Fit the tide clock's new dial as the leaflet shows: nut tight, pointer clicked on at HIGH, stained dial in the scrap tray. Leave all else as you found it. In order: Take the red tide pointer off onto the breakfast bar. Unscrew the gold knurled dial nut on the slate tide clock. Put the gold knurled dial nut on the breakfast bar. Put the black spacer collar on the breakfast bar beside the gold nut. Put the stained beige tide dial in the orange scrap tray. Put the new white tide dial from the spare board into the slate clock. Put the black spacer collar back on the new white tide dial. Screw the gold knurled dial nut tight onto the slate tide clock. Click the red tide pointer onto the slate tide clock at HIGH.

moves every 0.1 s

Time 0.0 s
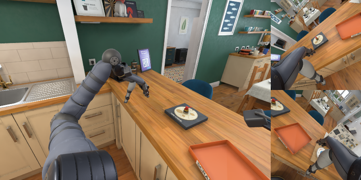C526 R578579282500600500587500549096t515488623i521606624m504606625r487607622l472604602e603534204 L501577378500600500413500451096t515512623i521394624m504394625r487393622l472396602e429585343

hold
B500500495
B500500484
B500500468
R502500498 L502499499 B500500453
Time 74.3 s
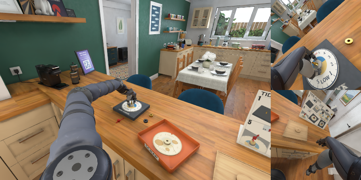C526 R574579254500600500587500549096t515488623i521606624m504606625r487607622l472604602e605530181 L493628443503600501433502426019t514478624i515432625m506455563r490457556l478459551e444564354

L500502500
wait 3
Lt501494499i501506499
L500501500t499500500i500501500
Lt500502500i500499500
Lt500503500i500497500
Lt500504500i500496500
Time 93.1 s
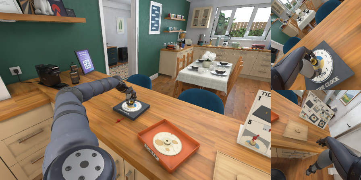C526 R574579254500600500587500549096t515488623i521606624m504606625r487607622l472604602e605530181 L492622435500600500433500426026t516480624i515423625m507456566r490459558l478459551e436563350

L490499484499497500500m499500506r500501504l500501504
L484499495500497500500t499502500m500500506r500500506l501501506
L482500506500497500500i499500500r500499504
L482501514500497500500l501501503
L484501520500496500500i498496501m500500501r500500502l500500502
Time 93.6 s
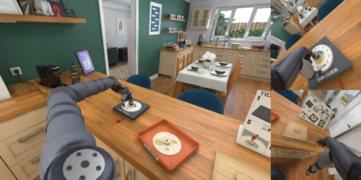C526 R573579254500600500587500549096t515488623i521606624m504606625r487607622l472604602e605530182 L483621436500600500437500423026t515483624i516428625m507456573r490459565l479461559e431561349

L496501519500496500500i498493501l500500501
L509501514500497500500i498495500
L517500503500497500500i499500500
L520499493500497500500t500501500i500501500
L519498486501497500500
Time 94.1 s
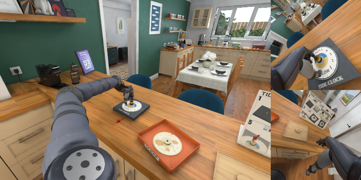C526 R574579254500600500587500549096t515488623i521606624m504606625r487607622l472604602e605530181 L489622438501600499442500419033t515483624i513416625m507456574r490460566l479461559e436563350

L517499481500497500500i503506500
L506499481500497500500i503510500
L494499484500497500500i502511499
L485499494500497500500i500503500
L481500504500497500500i500499500
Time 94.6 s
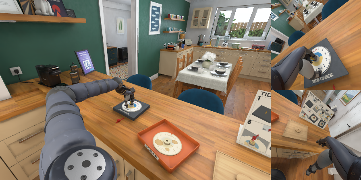C526 R574579254500600500587500549096t515488623i521606624m504606625r487607622l472604602e606530182 L488621432501600500447500415028t515484624i516427625m507456574r490460566l479461559e430560348

L482501511500497500500i499497500
L485501516500497500500i498494500
L496502517499497500500i498492501
L507502513499497500500
L516500505500497501500i500500501
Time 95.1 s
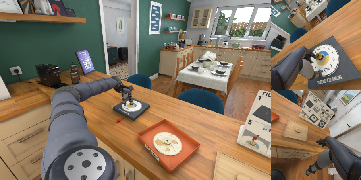C526 R574579254500600500587500549096t515488623i521606624m504606625r487607622l472604602e606530181 L486622438501600499452499412031t515484624i514421626m507456574r490460566l479461559e434562349

L520499496501497501500i500502500
L521499488501497500500
L520499483500498499500i503505499
L510499482500498500500i504510499
L496499484500497500500i502511499
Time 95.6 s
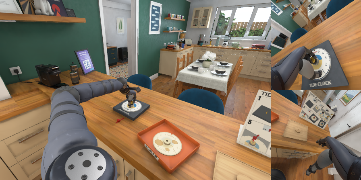C526 R573579254500600500587500549096t515488623i521606624m504606625r487607622l472604602e605530181 L493622433500600500457500410030t515484624i516423625m507456574r490460566l479461559e433561349

L485499492500497500500i500503500
L481500501500497500500i499499501
L481501508500497500500i499497501
L483501514500497500500i498494501
L492502516499497500500i498492500
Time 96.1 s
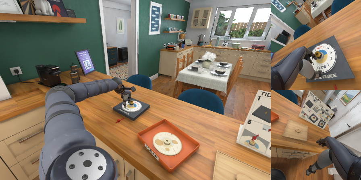C526 R574579254500600500587500549096t515488623i521606624m504606625r487607622l472604602e605530182 L484621436501600500462500407029t515484624i515424626m507456574r490460566l479461559e430560348

L504502514499497500500i498492500
L515500507500497501500i500499500
L521499500501497501500
L522499492501497500500i501502500
L522499486500497499500i502505500
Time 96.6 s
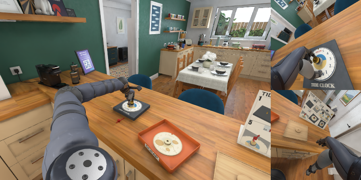C526 R574579254500600500587500549096t515488623i521606624m504606625r487607622l472604602e606530181 L493622436500600500468500405034t515484624i513415625m507456574r490460566l479461559e436562350

L512499483500497500500i503510500
L499499483500498500500i502511500
L487499490500498500500i501503500
L480500498500497500500i500499500
L479501506499497500500i499497500
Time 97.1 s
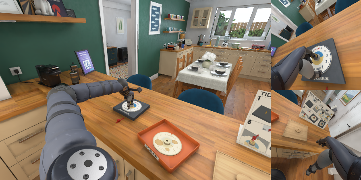C526 R574579254500600500587500549096t515488623i521606624m504606625r487607622l472604602e605530182 L489622432501600500473500404027t515484624i517428625m507456574r490460566l479461559e431560348

L480501512499496500500i498495500
L491502515500496500500i497492500
L503502515500497500500
L514501509500497500500i500499500
L520499502500497501500i501501500
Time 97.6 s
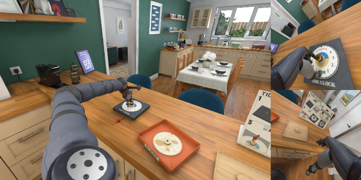C526 R574579254500600500587500549096t515488623i521606624m504606625r487607622l472604602e606530181 L489622437500600499479499402031t515484624i513420625m507456574r490460566l479461559e435561349

L523498495500497500500
L523499489500498500500i502505500
L514499484500498500500i503510500
L502499483501497500500i502511500
L488499488501497500500i501504500
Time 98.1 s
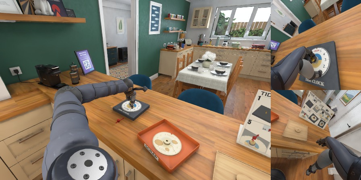C526 R573579254500600500587500549096t515488623i521606624m504606625r487607622l472604602e605530181 L494622432500600500485500401029t515484624i516425625m507456574r490460566l479461559e435562351

L481500495500497500500i500499500
L479501503499497500500i499497500e491499496
L480501509499497500500e496501498
L488501514500497500500i498493501e504502503
L500501516500497500500i498492501e511504507
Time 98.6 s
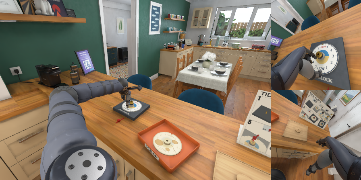C526 R574579254500600500587500549096t515488623i521606624m504606625r487607622l472604602e606530181 L487622435501600500490500400030t515484624i515422625m507456574r490460566l479461559e432561349

L513501511500497500500i499498500
L518500505500497500500i500501500
L513499501
L508499499500500500500i502504500
Li503506500
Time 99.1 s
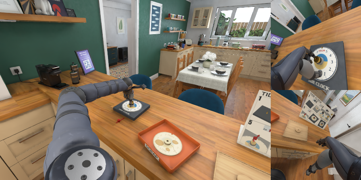C526 R574579254500600500587500549096t515488623i521606624m504606625r487607622l472604602e606530181 L492622438500600499494499400032t515484624i513418626m507456574r490460566l479461559e438563351

Li503507500
L503499498i503508499
L502499498i502509499
Li502510499
Li502511499
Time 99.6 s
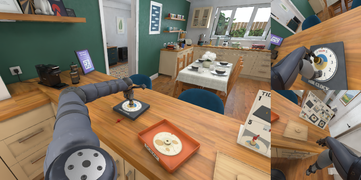C526 R574579254500600500587500549096t515488623i521606624m504606625r487607622l472604602e606530181 L491622438500600499494499400032t515484624i515419625m507456574r490460566l479461559e438563351

hold
Li501512499
L505499496
L512499493500500500500i501513499
L518499489500499500500i502514499
L515499484500499500500
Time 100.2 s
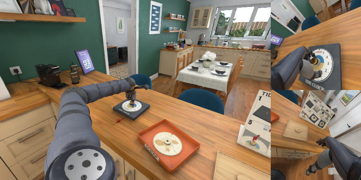C527 R574579254500600500587500549096t515488623i521606624m504606625r487607622l472604602e605530181 L496623435501600499495499400029t515484624i516424625m507456574r490460566l479461559e439564352

L503499482500498500500i501515499
L489499487500498500500i499500500
L481500494500498500500i499492501
L479501501500498500500i499490501
L481501506499498500500
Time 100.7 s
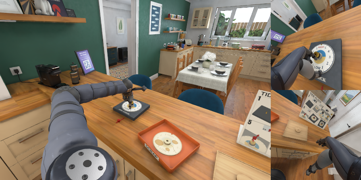C526 R574579254500600500587500549096t515488623i521606624m504606625r487607622l472604602e606530181 L489622432500600500499500400027t515484624i516429625m507456574r490460566l479461559e434561350

L489501511499498500500i499491500
L498501514500498500500i499492500
L510501512500498500500i500499500
L519500508500498500500
L524499501500498500500
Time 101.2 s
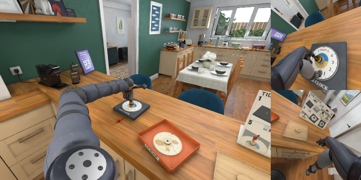C526 R574579254500600500587500549096t515488623i521606624m504606625r487607622l472604602e606530181 L492623437500600499504499400032t515484624i514418625m507456574r490460566l479461559e439563352

L525499494501498500500i501503500
L518499487i502508500
L506499484500499500500i502510500
L491499486500498500500i501508500
L481499491500497500500i500501500
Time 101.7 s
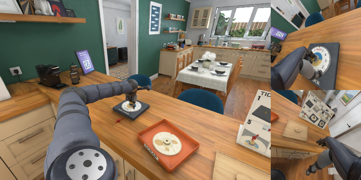C526 R573579254500600500587500549096t515488623i521606624m504606625r487607622l472604602e605530182 L495622432500600500507500400028t515484624i517427625m507456574r490460566l479461559e438563352

L477500498i499498500
L478501505499498500500i498495500
L486502511499497500500i498492500
L497502515500497500500
L510501513i500499500
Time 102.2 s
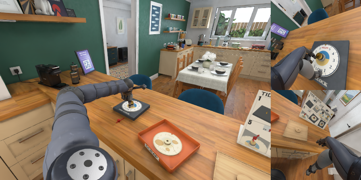C526 R574579254500600500587500549096t515488623i521606624m504606625r487607622l472604602e606530181 L489623436501600499512499401030t515484624i515421625m507456574r490460566l479461559e437563351

L518499508500498500500
L523498502500498500500
L525499497500499500500i502504500
L519500490501499500500i503508500
L508499484501498500500i502510500
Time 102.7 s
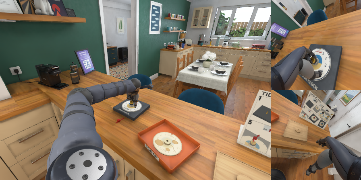C526 R573579254500600500587500549096t515488623i521606624m504606625r487607622l472604602e605530181 L498623435500600500515500401030t515484624i516422625m507456574r490460566l479461559e443565354

L492499485500498500500i501506500
L482500489499498500500i499500500
L478500496500498500500
L477501503500497500500i498495500
L484502510i498493501
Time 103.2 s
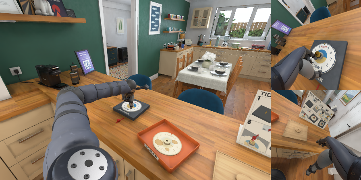C526 R574579254500600500587500549096t515488623i521606624m504606625r487607622l472604602e605530182 L489622432500600500519500402029t515484624i515425625m507456574r490460566l479461559e437563352

L495502515499498500500i499492501
L509500514500498500500i500499500
L517499510500497500500
L522499504i501502500
L525499498501499500500
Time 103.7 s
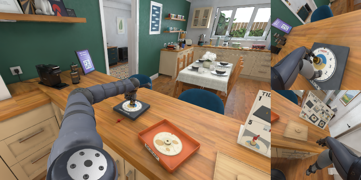C526 R574579254500600500587500549096t515488623i521606624m504606625r487607622l472604602e606530181 L495623438501600499523499403033t515484624i514415625m507456574r490460566l479461559e445566354

L519499491501498500500i502508500
L510499485i502510499
L494498485500498500500i501508499
L483499488500498500500i500502500
L477500494500498500500i499498500
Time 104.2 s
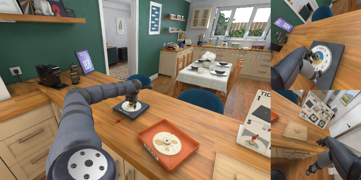C526 R573579254500600500587500549096t515488623i521606624m504606625r487607622l472604602e605530182 L495622432501600500526500404027t515484624i517429625m507456574r490460566l479461559e442565354

L478501500499498500500i498495501
L485502509499497500500i498493501
L495501514
L508500514500498500500i500499500
L513499513
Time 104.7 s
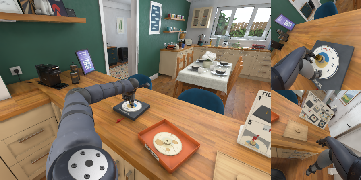C526 R574579254500600500587500549096t515488623i521606624m504606625r487607622l472604602e606530181 L491623437500600499531499405030t515484624i513422625m507456574r490460566l479461559e442565354

L507500516500499500500i501501500e518503508
L501500518i502502500e515501507
L498500512
hold
hold
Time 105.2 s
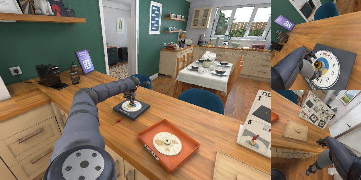C526 R574579254500600500587500549096t515488623i521606624m504606625r487607622l472604602e605530181 L492623442501600499531499405030t515484624i515423625m507456574r490460566l479461559e449566356

hold
hold
hold
hold
hold
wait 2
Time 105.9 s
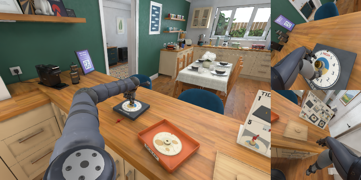C526 R574579254500600500587500549096t515488623i521606624m504606625r487607622l472604602e605530181 L492623443501600499531499405030t515484624i515423625m507456574r490460566l479461559e448566356

L500500500500501500500t500496500i500505500
L500501500500502500500
Lt500496500i500505500
Lt500496500i500505500
Li500505500
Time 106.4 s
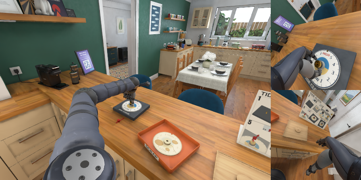C526 R574579254500600500587500549096t515488623i521606624m504606625r487607622l472604602e605530181 L492623442501600499530499404022t515479624i515429626m507456574r490460566l479461559e448566356

Lt500497500i500505500
Lt500497500i500505500
Lt500496500i500505500
Li500506500
Lt500496500i500501499
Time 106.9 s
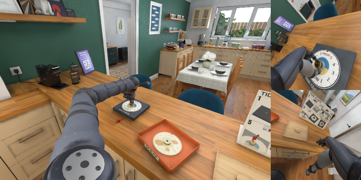C526 R574579254500600500587500549096t515488623i521606624m504606625r487607622l472604602e605530181 L492623443501600499530499405014t515475624i515435626m507456574r490460566l479461559e448566356

Lt499500500i500503499
L500500499t500495499i501508498r500500499
Lt501490498i502514497m500500497r500500497l500500497
Lt501487497i502517495
Lm500500497r500500497
Lt501486496i503516495m500500497r499500497l501499498
Lm500500497l501499498
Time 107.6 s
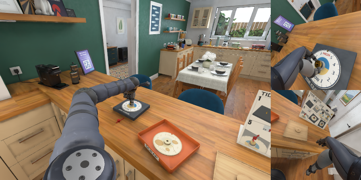C526 R574579254500600500587500549096t515488623i521606624m504606625r487607622l472604602e606530181 L492623443501600499530499405011t515473624i515437626m507456570r490460562l479460556e448566356

Lm500500497r500500497l501499498
Lt501487497m500500497l500500498
L501499499500502500500m500500497r500499497l500500498
L501499499500513500500
L501500499500524500500m500500497r500499498l500499498
